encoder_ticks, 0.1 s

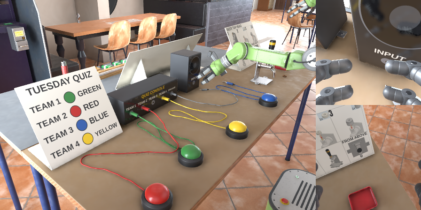R joints 52 -14 71 91 151 133 -153, 437 -522 356, 64 -30 -71, -43 -90 0, 126, tips 18 -74 147, 18 74 147, -18 74 147, -18 -74 147. L joints 1 -20 67 45 -5 -54 129, 656 262 82, 71 24 -66, 32 -95 -1, 37, tips 18 26 131, 18 -27 131, -18 -26 131, -18 27 131. Torso joints 734. Base. Camera 16 1352 546, 58 -68 -44, -76 -65 0
2639,1894,2853,3078,3761,3556,309,126,18,-74,147,18,74,147,-18,74,147,-18,-74,147,2055,1818,2812,2562,1995,1435,3520,37,18,26,131,18,-27,131,-18,-26,131,-18,27,131,734,0,0,2048

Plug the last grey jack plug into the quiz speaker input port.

2639,1894,2852,3079,3762,3556,309,126,18,-74,147,18,74,147,-18,74,147,-18,-74,147,1965,1840,2785,2554,1883,1381,3726,38,18,26,131,18,-27,131,-18,-26,131,-18,27,131,734,0,0,2048
